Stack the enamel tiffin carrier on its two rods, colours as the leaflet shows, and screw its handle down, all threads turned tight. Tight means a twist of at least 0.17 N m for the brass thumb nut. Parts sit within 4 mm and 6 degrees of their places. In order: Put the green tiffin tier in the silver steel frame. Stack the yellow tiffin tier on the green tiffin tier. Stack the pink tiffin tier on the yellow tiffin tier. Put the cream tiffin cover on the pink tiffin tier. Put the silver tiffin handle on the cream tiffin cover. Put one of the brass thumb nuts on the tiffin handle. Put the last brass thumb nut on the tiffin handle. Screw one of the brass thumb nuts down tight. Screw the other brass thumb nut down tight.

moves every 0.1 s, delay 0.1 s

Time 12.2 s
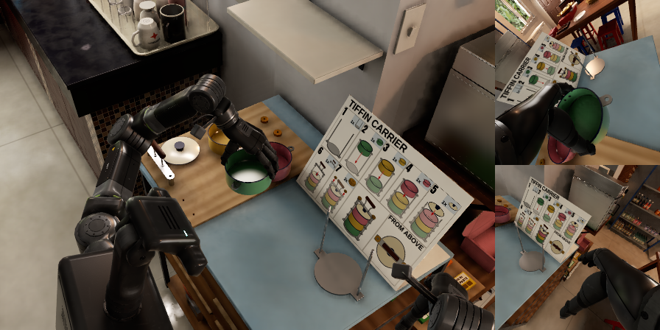C546 R579706358478596520567500575096t515488623i521606624m504606625r487607622l472604602e543712280 L505721458500600500404500528096t515514622i522385618m504387622r487391620l472396602e428723489

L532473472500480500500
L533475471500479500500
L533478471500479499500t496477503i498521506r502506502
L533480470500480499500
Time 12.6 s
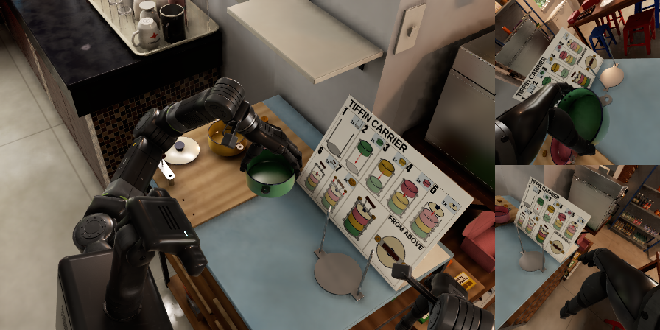C546 R580706358478596520567500575096t515488623i521606624m504606625r487607622l472604602e543712280 L519712447500600500400500499096t515514621i522385619m504387622r487391620l472396602e447714484

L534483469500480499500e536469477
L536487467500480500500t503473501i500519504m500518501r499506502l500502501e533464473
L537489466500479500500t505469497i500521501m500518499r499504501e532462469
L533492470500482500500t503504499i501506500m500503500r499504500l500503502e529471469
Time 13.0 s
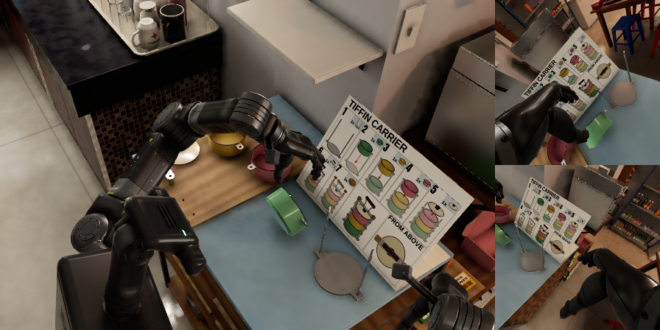C546 R579706358479596520567500575096t515488623i521606624m504606625r487607622l472604602e543711280 L533706434500600500404499471050t514479625i520416626m504413625r488399623l473399604e461700473

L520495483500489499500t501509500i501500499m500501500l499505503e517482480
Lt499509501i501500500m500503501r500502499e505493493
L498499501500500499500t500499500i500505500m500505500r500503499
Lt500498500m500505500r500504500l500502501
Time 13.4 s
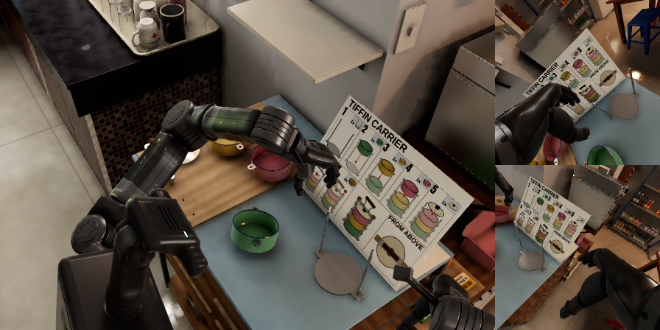C546 R580706358478596520567500575096t515488623i521606624m504606625r487607622l472604602e543711280 L539705429500600500407500462051t515484625i521419626m504417626r488402622l472404607e465695468

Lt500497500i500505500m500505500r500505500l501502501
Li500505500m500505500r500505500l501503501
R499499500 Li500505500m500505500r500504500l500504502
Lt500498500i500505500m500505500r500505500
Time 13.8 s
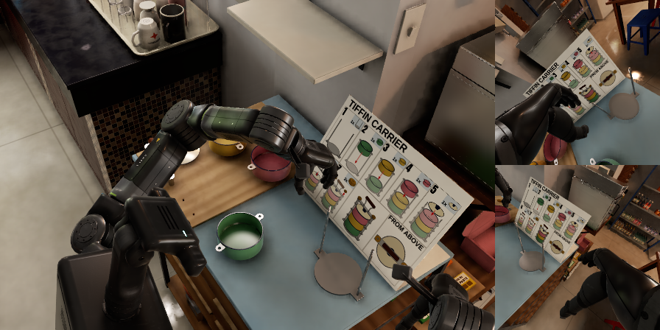C546 R580706358478596520567500575096t515488623i521606624m504606625r487607622l472604602e543711280 L539705429500600500407500462043t515482625i521425625m504422625r488408622l473407608e465695468

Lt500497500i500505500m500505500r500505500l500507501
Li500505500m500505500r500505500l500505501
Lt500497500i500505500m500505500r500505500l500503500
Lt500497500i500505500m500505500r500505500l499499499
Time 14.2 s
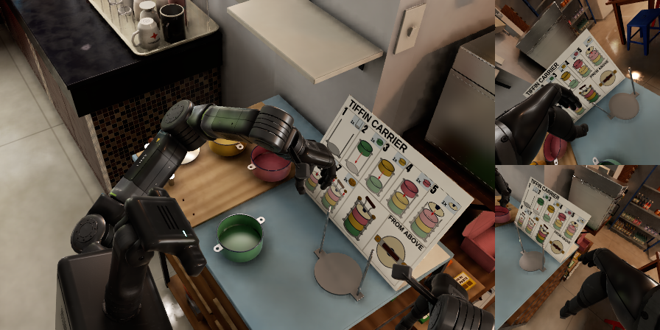C546 R579706358478596520567500575096t515488623i521606624m504606625r487607622l472604602e543711280 L539705429500600500407500463034t515479625i521431625m504428625r488414622l473417611e465695468

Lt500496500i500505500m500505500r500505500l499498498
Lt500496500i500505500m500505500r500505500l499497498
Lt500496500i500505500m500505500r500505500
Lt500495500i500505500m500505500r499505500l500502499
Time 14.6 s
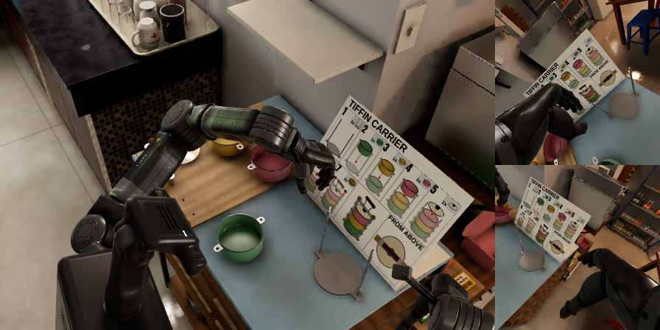C546 R580706358478596520567500575096t515488623i521606624m504606625r487607622l472604602e543711280 L539705429500600500407500462024t515475625i521437626m504435625r488420622l472415609e465695468

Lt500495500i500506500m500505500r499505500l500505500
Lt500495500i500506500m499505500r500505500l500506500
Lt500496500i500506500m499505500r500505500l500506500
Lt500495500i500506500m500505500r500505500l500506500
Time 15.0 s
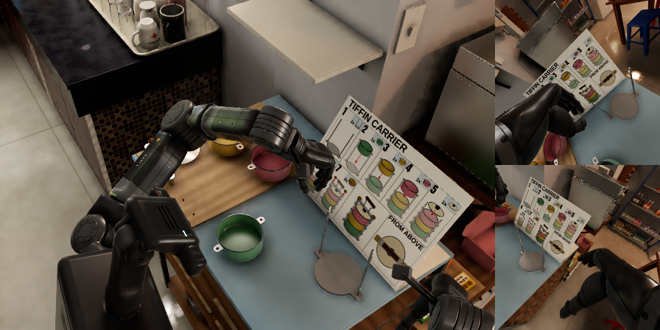C546 R580706358478596520567500575096t515488623i521606624m504606625r487607622l472604602e543711280 L539705429500600500407500462013t515469625i521443626m504440626r487426622l472420609e465695468

Lt500495500i500506500m500506500r500505500l500506500
Lt500495500m500506500r500505500l500506500
L498500501t500501500i500493500m500496500r500509500l499510500
L493504502500503500500t500508500i500485500m500488500r500502500l500504500
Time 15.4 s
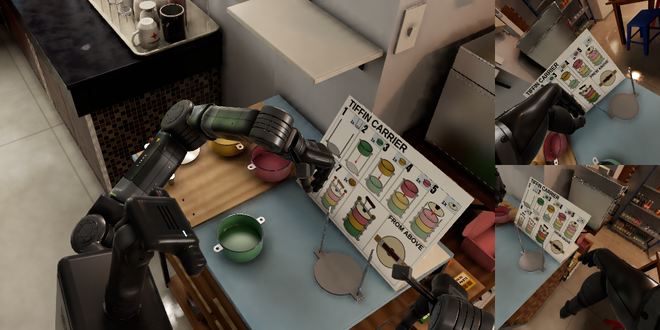C546 R580706358478596520567500575096t515488623i521606624m504606625r487607622l472604602e543711280 L538705429500600500407500463002t515464625i521449626m504446626r487433622l472430609e465695468

L487510503500507500500t500514500i500481500m500486500r500494500l501496500
L481517505500511500500t500517500i500482500m500486500r500490500l501488500
L477522506500515500500t500518500i500481500m500482500r500484500l500484500
L475524506500517500500t500519500i500481500m500481500r500483500l500486500
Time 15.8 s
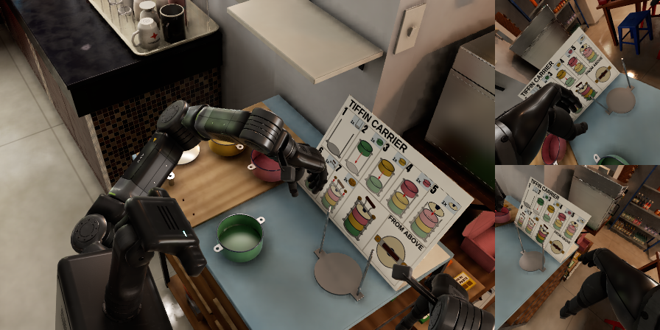C546 R580706358478596520567500575096t515488623i521606624m504606625r487607622l472604602e543711280 L532712431500600500403500476040t515482625i521425626m504427626r487425622l472421609e459702475

L474524504500519500500t500519500i500481500m500479500r500481500l501487499
L475523504500519500500t500519499i500482499m500480499r500483499l501488497
L476522503500519500500t500518498i500483498m500481499r500485500l500488495
L477522503499519500500t500518496i500483496m500482497r500481497l499484492
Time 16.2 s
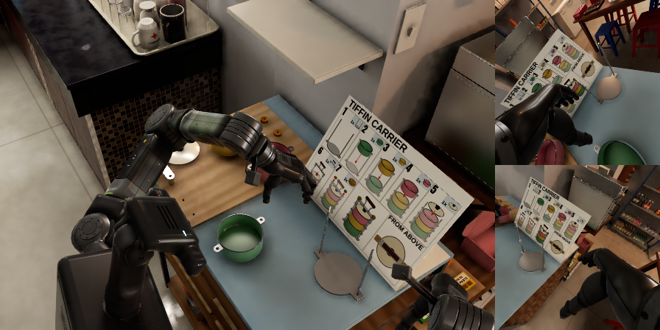C546 R579706358478596520567500575096t515488623i521606624m504606625r487607622l472604602e543711280 L522722433501600501400501502089t515505624i521402625m504401625r487403622l473405607e449711482

L477522502499519501500t500516494i500483493m500483495r500483495l499482489
L478522502500519501500t502517491i500484491m500487493r500484493l499481486e475517510
L478521502500519500500i500488493m500488493
L477522502500519500500t498507495i500493495r500492495
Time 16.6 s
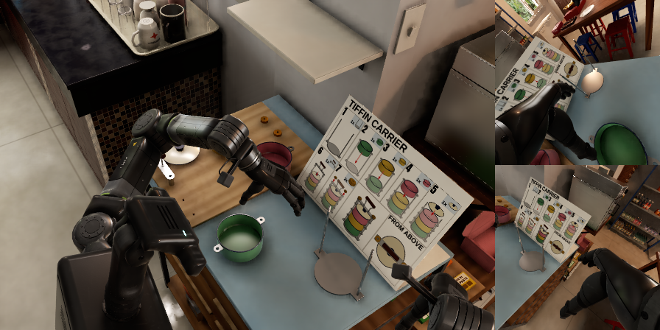C546 R579706358478596520567500575096t515488623i521606624m504606625r487607622l472604602e543711280 L515730433500600500403500525096t516523617i521384618m504385619r487384616l472387596e441717486

L477522502500519500500t498502498
L477524501500519500500
L476524501499519500500
L476524500499518501500
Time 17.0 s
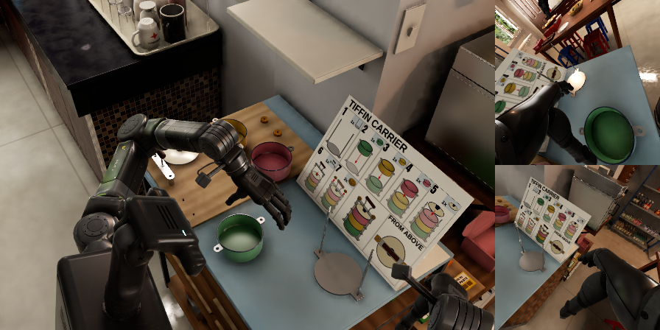C546 R579706358478596520567500575096t515488623i521606624m504606625r487607622l472604602e543711280 L506739434501600500414500550096t515527614i521379614m504379616r487378612l472385594e430724489

L478522500500516500500l499497497
L482517500500512500500
L487512500500508500500
Ll499497497
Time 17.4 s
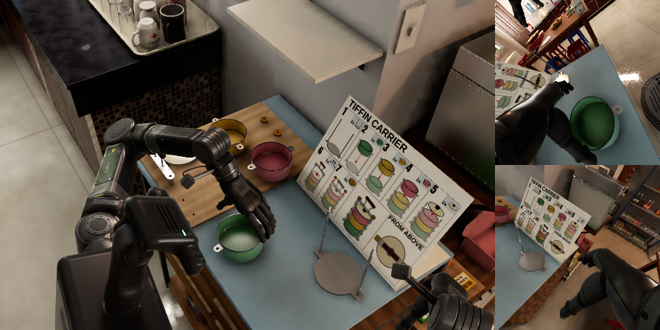C546 R579706358478596520567500575096t515488623i521606624m504606625r487607622l472604602e543711280 L497748434501600500426501568096t515527614i521379614m504379616r487378612l472385594e419729489

hold
L499499500
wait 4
L499500500
hold
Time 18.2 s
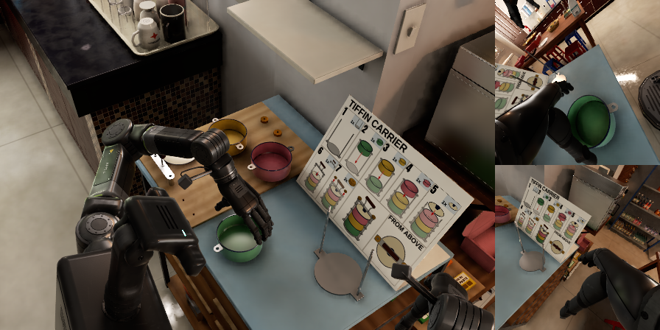C546 R579706358478596520567500575096t515488623i521606624m504606625r487607622l472604602e543711280 L497749434500600500427500568096t515527614i521379614m504379616r487378612l472385594e419729489

hold
hold
L500507500
L500515500
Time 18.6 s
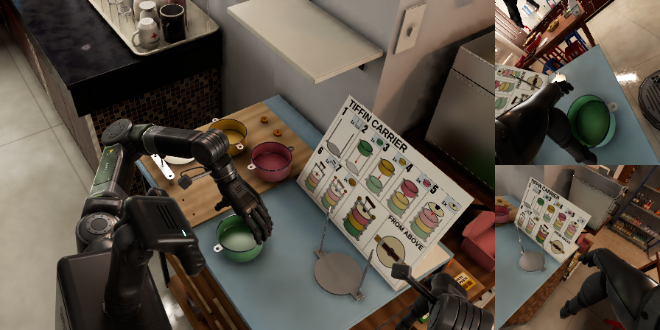C546 R579706358478596520567500575096t515488623i521606624m504606625r487607622l472604602e543711280 L497749435500600500427500568096t515527614i521379614m504379616r487378612l472385594e419729489

L499520500
L499520499500501500500
L499517499
L499513499
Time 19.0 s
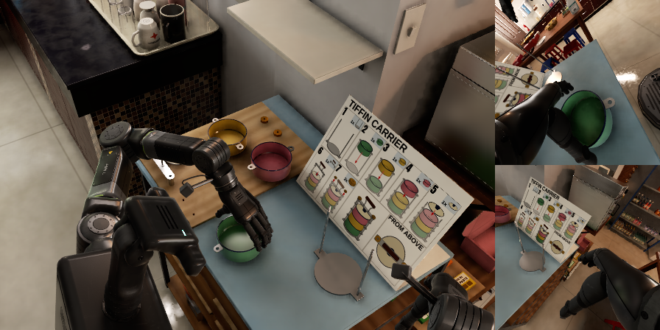C546 R579706358478596520567500575096t515488623i521606624m504606625r487607622l472604602e543711280 L497758435500600500427500569096t515527614i521379614m504379616r487378612l472385594e416732489

L499506500
hold
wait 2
Lt500496503i500504503m500506504r500505504l500505504
Lt500495503
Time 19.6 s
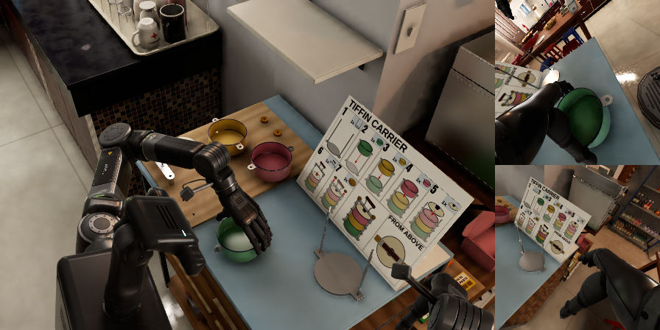C546 R579706358478596520567500575096t515488623i521606624m504606625r487607622l472604602e543711280 L497760435500600500427500569096t515527614i521379614m504379616r487378612l472385594e416733489

Li500504503r500506504l500505504
Li500504503m500505503r500506504l499506504
Lt500498501i500504503m500505503r500506503l499507505
Lt500498501i500500499m500505503r500506503
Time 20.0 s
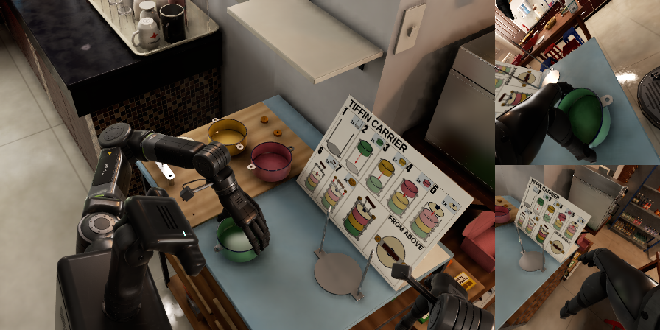C546 R579706358478596520567500575096t515488623i521606624m504606625r487607622l472604602e543711280 L497760435500600500427500569096t515522618i521383618m504386621r487386618l472395602e416733489

Lt500497502i500499499m500505503r500506503l500504502
L499500500t500496502m500501500
Lt501500500m500501500r500501501l500494496
Lt500490503i500506503m500505501l500493496
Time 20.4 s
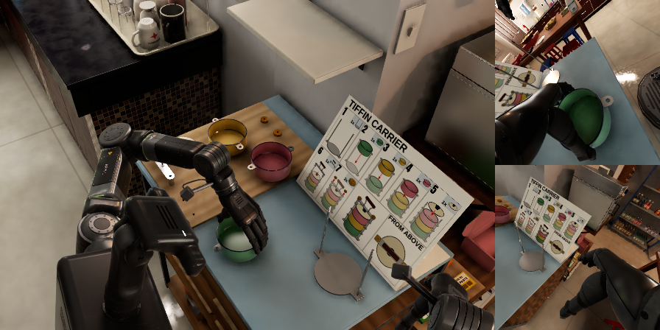C546 R579706358478596520567500575096t515488623i521606624m504606625r487607622l472604602e543711280 L497760435500600500427500569096t515519619i521383617m504388623r487392621l472401605e416733489

Lt500478505i500512505m500510502
Lt500468505i499516505m500513502
L500496499500499500500i499516505m501515502r500502500
L500489499500498500500t499471504i499519506m501518503r501508502l500502501
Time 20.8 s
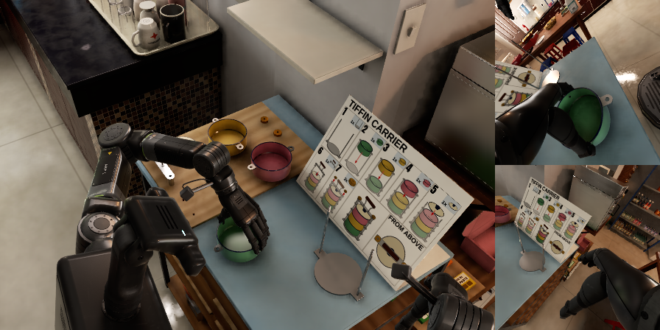C546 R579706358478596520567500575096t515488623i521606624m504606625r487607622l472604602e543711280 L497760435500600500427500569096t516514621i521385618m503387622r487390621l472394601e416733489

L501477499500495500500m501519503e505491501
L501464499500490500500r501507502
L503455498500485500500
L506450496500482500500t497472503
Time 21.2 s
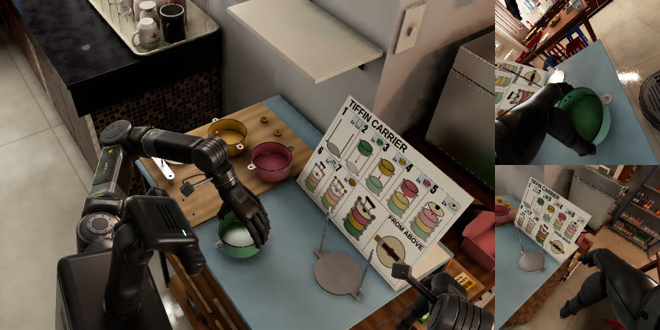C546 R579706358478596520567500575096t515488623i521606624m504606625r487607622l472604602e543711280 L497750435500600500421500561096t517514621i522385618m503387623r487392621l472396602e419728489

L509449495500480500500
L512451494500480500500
L516454493500480500500t495473503i499520506m501520503e534471494
L519457492501479500500e535470492
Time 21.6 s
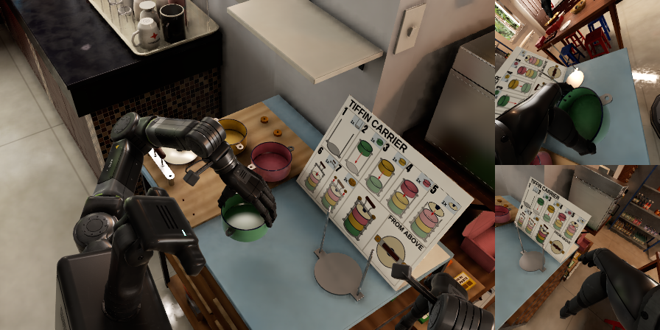C546 R579706358478596520567500575096t515488623i521606624m504606625r487607622l472604602e543711280 L502730433500600500407500537096t517513622i522384618m503386623r487391621l472396602e431719488

L521460491501479500500
L524462489500479499500
L528467488500480499500t494474502r502508502
L531471488500480500500
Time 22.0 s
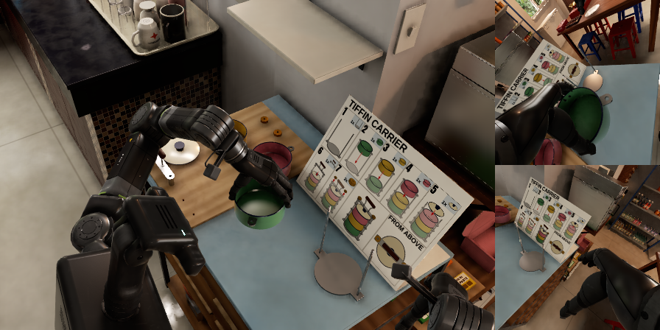C546 R579706358478596520567500575096t515488623i521606624m504606625r487607622l472604602e543711280 L511715429500600500400500509096t516514622i522384618m503386623r487391621l472396602e446707482

L533475487501480500500
L535478486501479499500
L538482485500479499500
L540487484500480499500e529471466
